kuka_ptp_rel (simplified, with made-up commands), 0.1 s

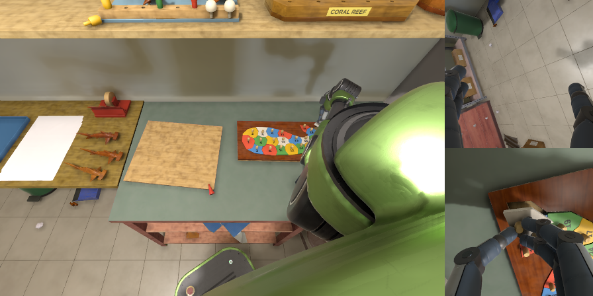R joints 63 40 56 14 -62 154, 402 -810 75, -6 3 -100, -76 65 6, 3, tips 0 -11 146, 12 12 147, -12 7 146. L joints 85 -12 113 0 -108 -64, 189 525 3, 59 14 -80, -72 -36 -60, 126, tips 0 75 145, 12 -74 147, -12 -74 147. Torso joints 625. Base. Head -32 56. Camera 92 -40 819, 47 -29 -83, -53 -85 0

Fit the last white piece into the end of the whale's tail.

R: PTP_REL {A1 0.01, A2 0.06, A3 -0.24, A4 0.04, A5 0.17, A6 -0.07}
R: GRIP(0.0)
